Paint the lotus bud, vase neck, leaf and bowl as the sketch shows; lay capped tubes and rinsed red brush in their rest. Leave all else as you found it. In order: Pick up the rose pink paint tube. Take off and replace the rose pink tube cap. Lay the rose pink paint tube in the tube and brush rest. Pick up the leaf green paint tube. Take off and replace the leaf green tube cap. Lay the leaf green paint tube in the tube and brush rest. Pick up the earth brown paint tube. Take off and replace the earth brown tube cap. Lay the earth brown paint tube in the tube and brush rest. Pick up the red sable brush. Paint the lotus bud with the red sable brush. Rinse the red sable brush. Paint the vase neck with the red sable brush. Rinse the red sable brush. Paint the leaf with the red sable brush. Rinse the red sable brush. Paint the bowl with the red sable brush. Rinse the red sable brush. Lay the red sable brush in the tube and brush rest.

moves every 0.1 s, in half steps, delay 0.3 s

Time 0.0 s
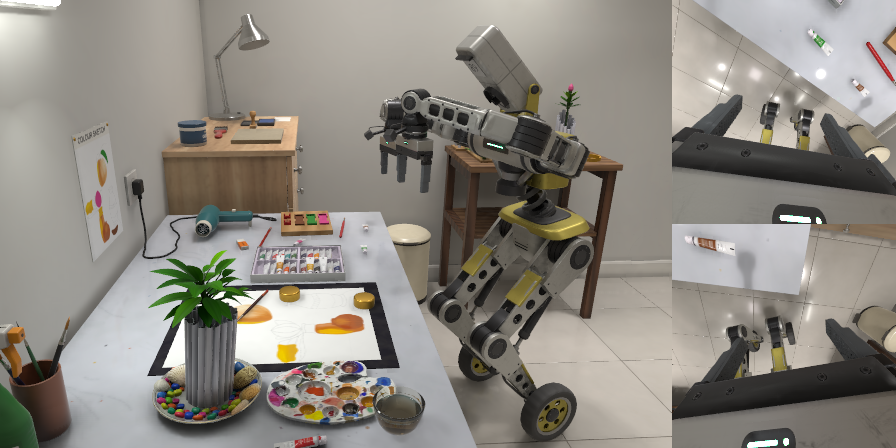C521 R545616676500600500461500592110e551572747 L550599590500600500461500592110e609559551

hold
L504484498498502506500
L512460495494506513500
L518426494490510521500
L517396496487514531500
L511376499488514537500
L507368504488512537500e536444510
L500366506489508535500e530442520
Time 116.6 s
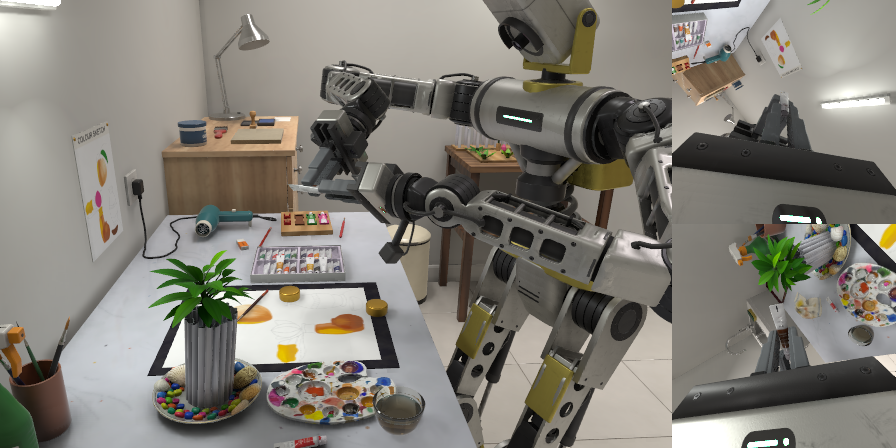C521 R490564458456559432541580543014e502530566 L497562454420510560458420457011e601567384

R503500500512498489500 L500498500413510563500
R501500498512498489500 L498498499413510563500
R501500498512498492500 L499500502413510566500
R501502498512498492500 L499500502413512566500
R503500500511498491500 L500498500415512564500
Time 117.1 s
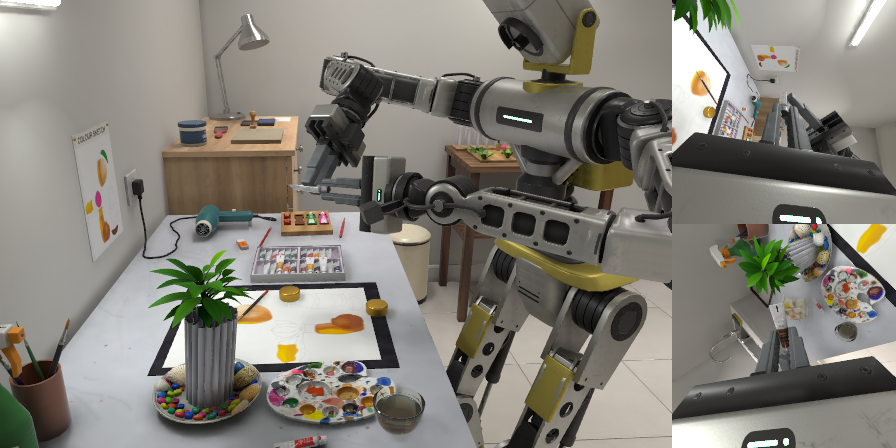C521 R490564458463570439548571552014e502527563 L497562454420510559516409537011e601558381

R502500501511498491500 L499498502415510564500
R500502500513498490500 L499500502415510564500
R501502498512498492500 L500500500415510564500
R501500498512500492500 L500500500415510564500
R500500500512500492500 L499500502415510564500
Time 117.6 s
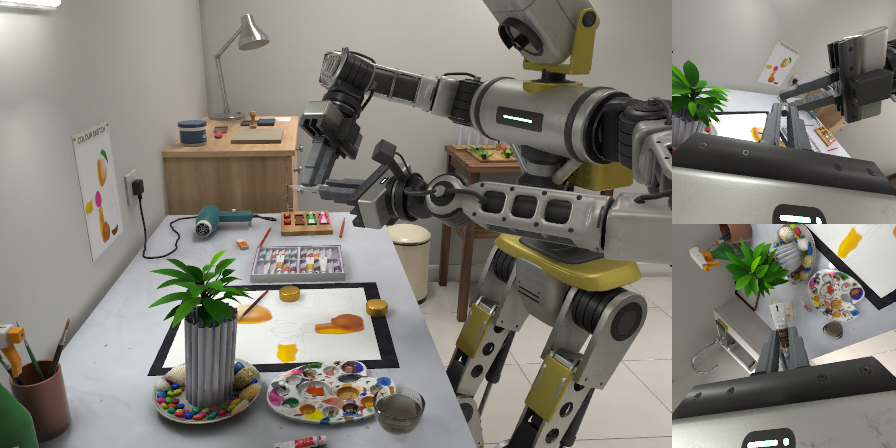C521 R491564458470579447553560560014e502524559 L497562454420509560559488580011e600552381

R500500500511498491500 L497498500413510563500
R500500500511498491500 L500500500413510563500
R500500500512498492500 L500500500415510564500
R499500502512500492500 L498500499415510564500
R499500502513500490500 L498500499415510564500
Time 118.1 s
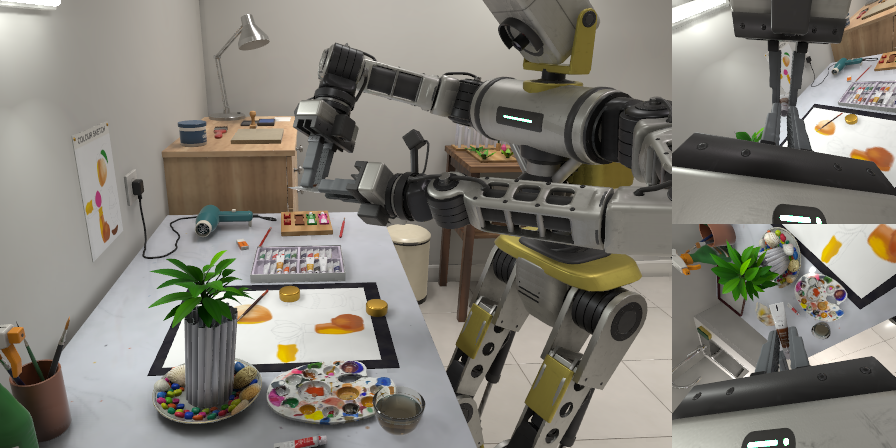C521 R491564458478587456556548567014e503522554 L497562454420510560543579544011e599550380

R499502502513500490500 L500498500413510566500
R499502502511498491500 L500498500413510566500
R499500502511498491500 L500498500415510564500
R497502503512500492500 L500500500415510564500
R497502503512500492500 L501500498415512564500
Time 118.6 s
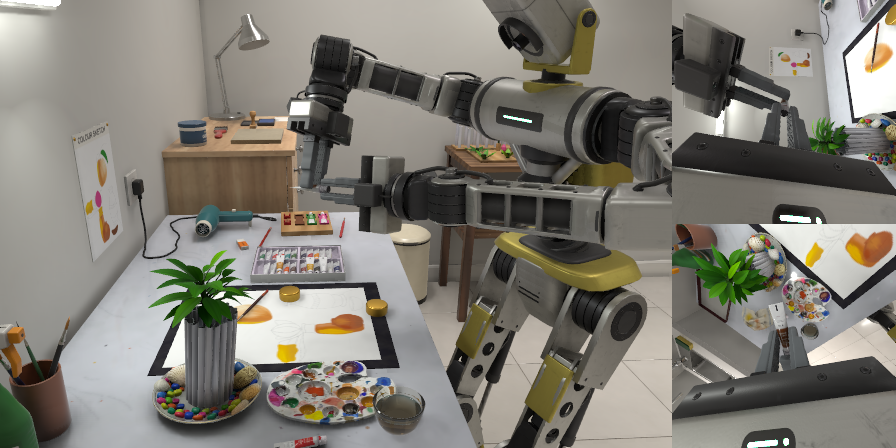C521 R491564458486593466559535573014e503521548 L496562454420510559484592463011e599549380

R497502503512500492500 L501500498415512564500
R496502502514500493500 L501500498415510564500
R495502503514498493500 L501498498415510564500
R495500503512498492500 L501498498415510564500
R496500505512500492500 L501500498420510561500
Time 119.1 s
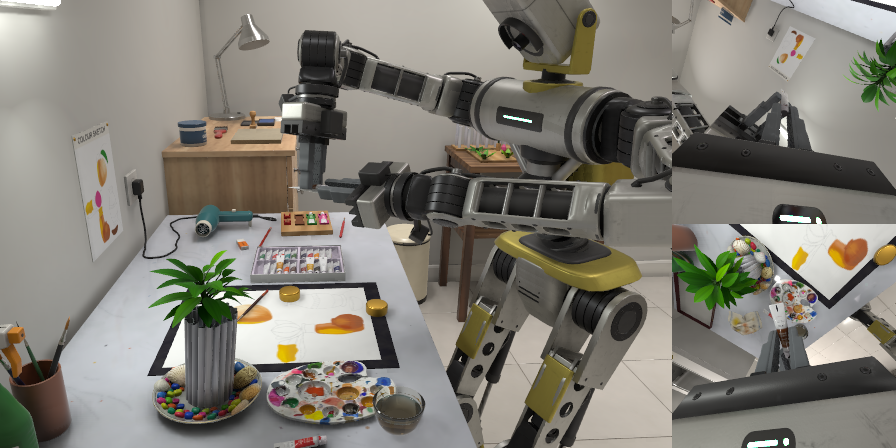C521 R491564458495597477561521577014e504521541 L496562454420510560442513420011e598547380

L503500497451506537500
R496502502
hold
hold
R497502503503500500504 L501500496464504527500
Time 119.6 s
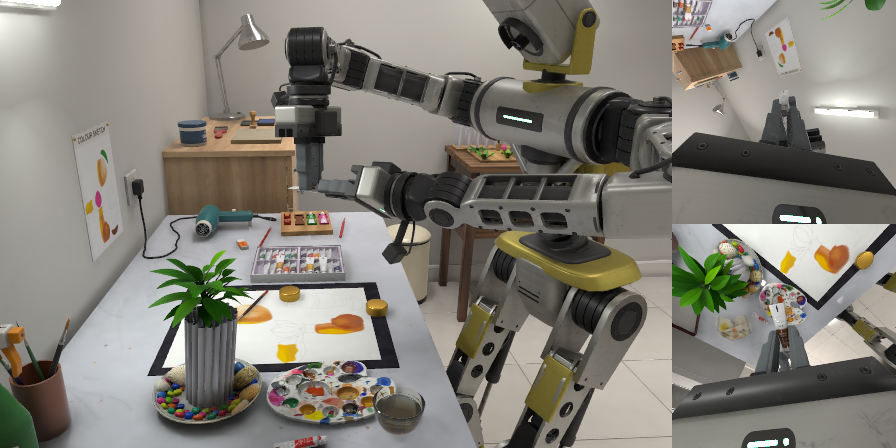C521 R491564458501599485561512579014e505521537 L496562455421510560445447436011e598544380

R499500502504500498500e501500496 L503500497428508554500e494462500
R500500500505500497500e505492488 L501500496418508564500
R500500500 L500500497415508564500
R501502498504500498500 L500500497415510564500
R503500500505500497500 L500498497415510564500e492466506
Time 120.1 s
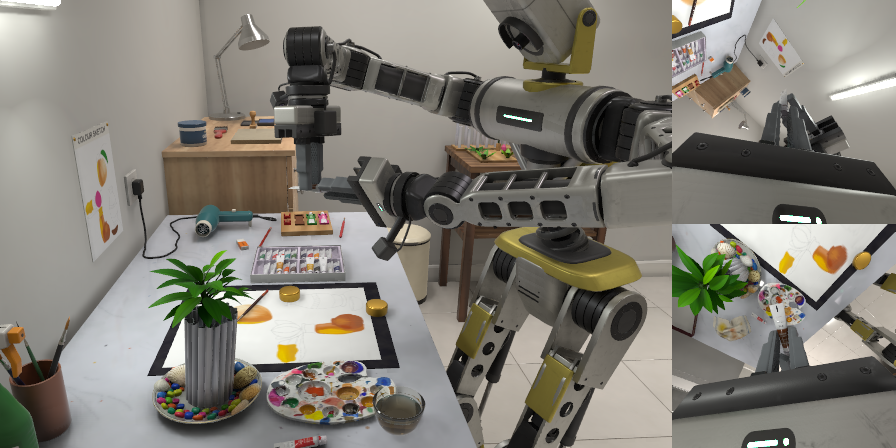C521 R491564458503599487560509579013e505520535 L496562455420509560467411470011e596538381

R503502500505500497500 L500500497413510566500
R502502501504500498500 L500500500413510566500e489464509
R500502500504498498500 L498498499413508566500
R500500500504498495500 L498498499420508561500
R500500500503500497500 L500500500451506537500
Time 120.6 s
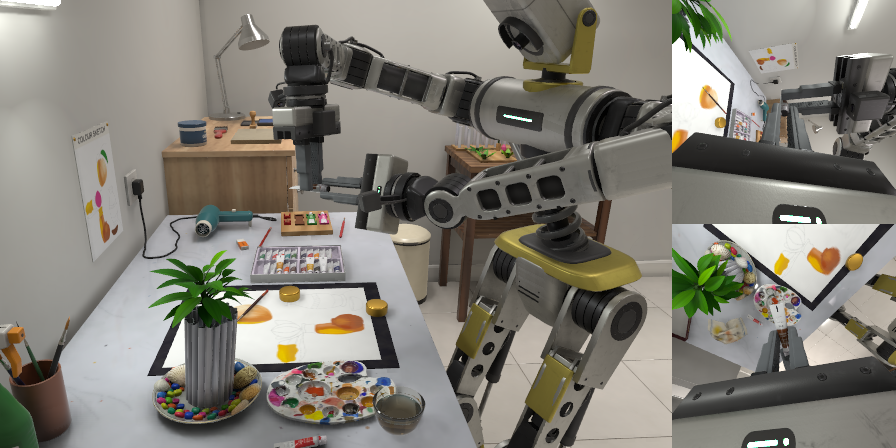C521 R491564458505599491561504579013e506520532 L497563454421509560527417549011e594529383

L500500500483502511511
R500500500 L500500500496500502500
hold
hold
hold
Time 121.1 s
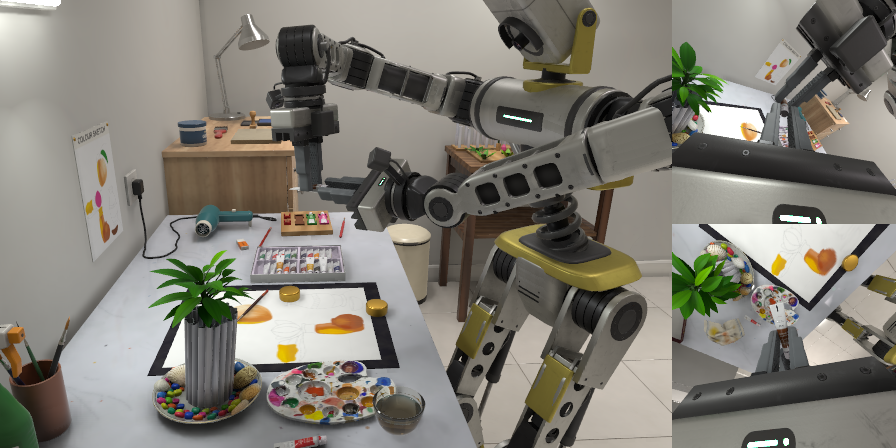C521 R491564458507600493560502580013e506520531 L496562454420510559549453573022e593525384

hold
R483502514
R464506530500502500500
R453518549498510499500
R450530565495522496500
R455544585494538492500
R460554600495550491500 L500496500502500501500
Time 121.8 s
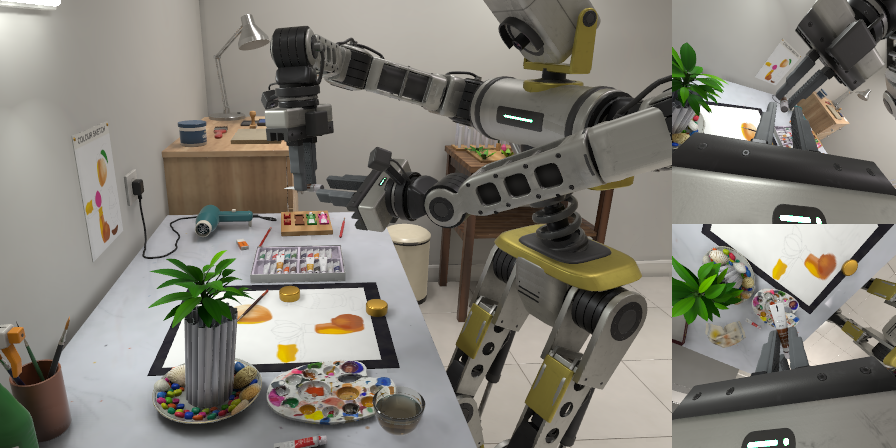C521 R486565463506600493562502579013e505521536 L496562454420510559549453573022e593525384

R468560606495558491500 L505478491506498502500
R472560607495562488500 L512460473515492504500e533492489
R478558610496566486500 L524456437528484508500
R481556610500568484500e524522599 L537462403540476508500
R484556609501568483500 L547474382542472506500e604554473
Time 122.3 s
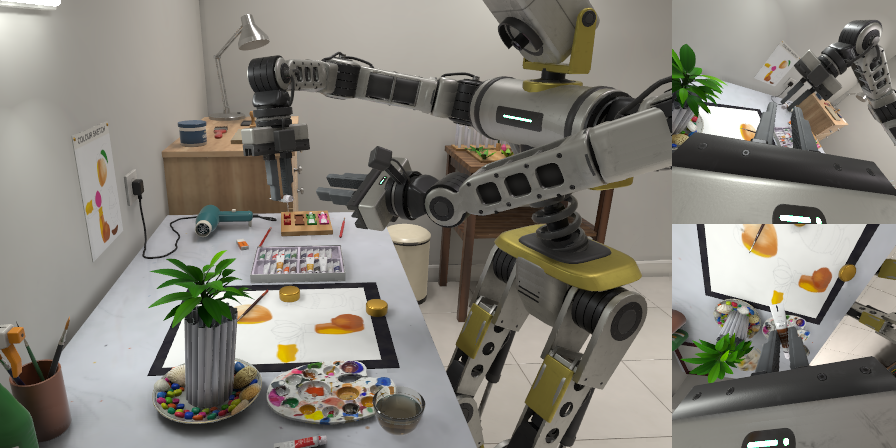C521 R475579488509598484589499545013e502530565 L497559452419507559548451572022e596525382

R484554612503568484500 L550486375536470504500
R486552616503570484500 L550494372527470499500
R490550617504572485500 L550498375519472495500
R490548617506572484500 L550502375512472492500
R492548619507572482500 L553502375503470487500
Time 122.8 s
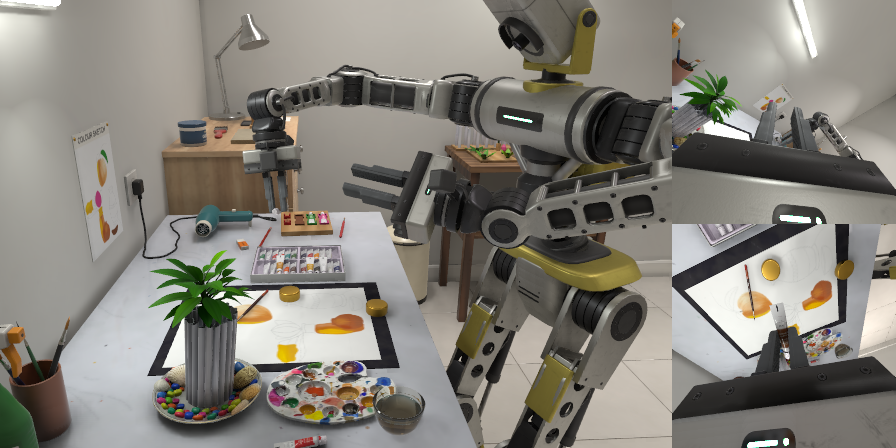C521 R469595519510597477597485481013e511537590 L509552423407486535534430563022e625536377

R493546620509574484500 L553502375490470484500
R495542621510576485500 L553502378479470482500
R496540622510576485500 L552500379469470481500
R495540624510576488500 L550498388461472481500
R497538625512578489500 L539496413462478483500
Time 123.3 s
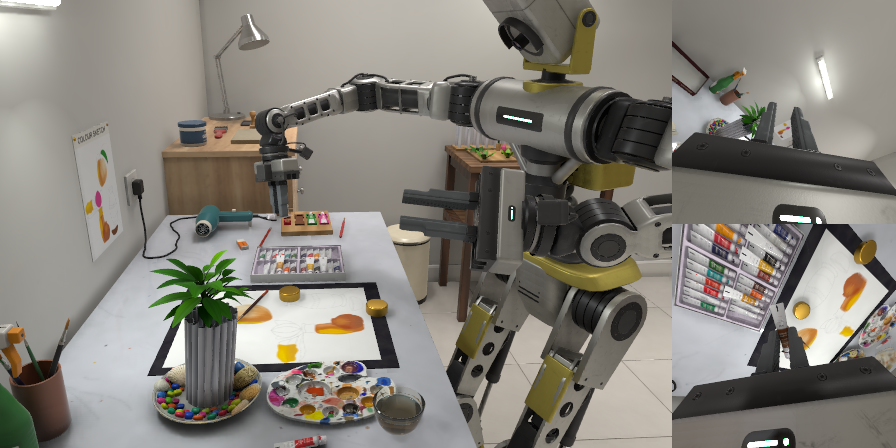C521 R467608553508597476557476422013e523541606 L523552389400496508508427568022e651543383

R501534626512578489500 L528496442469486487500
R501530626513580490500 L513498469482492493500
R503528628514580493500
R504526629514580496500
R506524630514582499500 Le501496498
